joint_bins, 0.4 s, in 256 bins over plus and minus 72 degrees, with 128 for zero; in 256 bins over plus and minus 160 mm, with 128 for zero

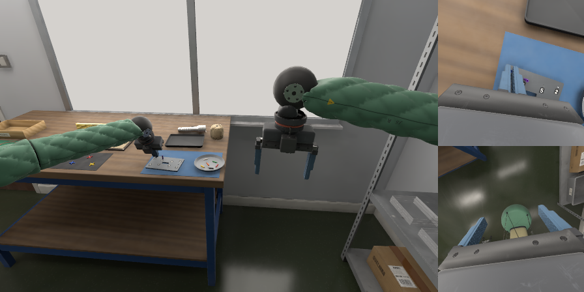R joints 96 36 -81 118 -81 99 -98, 639 -49 230, 0 0 -100, 0 -100 0, 110. L joints 80 55 -86 82 66 -61 40, 978 481 27, 49 6 -87, 12 -99 0, 4. Torso joints 617. Camera 154 20 551, 87 17 -47, 19 -98 0

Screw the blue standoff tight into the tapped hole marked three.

128 128 128 128 128 128 128 255 126 130 132 119 164 136 52 1 127
